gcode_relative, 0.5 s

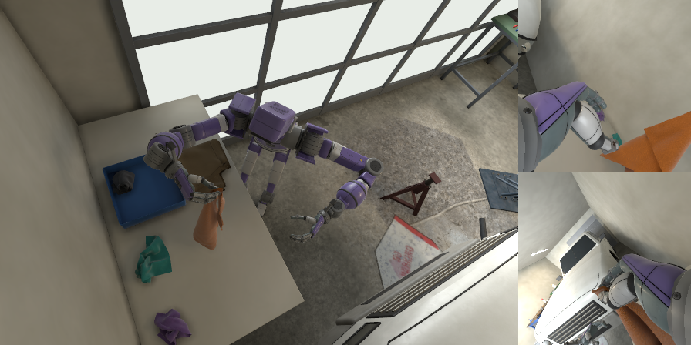R 579 -110 576, -33 92 -21, 94 34 0, 0, tips 15 45 122, 22 60 126, 4 57 125, -13 53 122. L 498 218 290, 25 -96 -8, -97 -25 0, 67, tips 15 -6 124, 21 -88 126, 4 -88 125, -13 -88 122. Base. Camera 955 26 1469, -48 -2 -87, -31 94 15

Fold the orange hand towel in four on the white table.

T2 G91 G1 X0.0 Y0.0 Z0.0 A0.0 B0.0 C0.0 S66.9
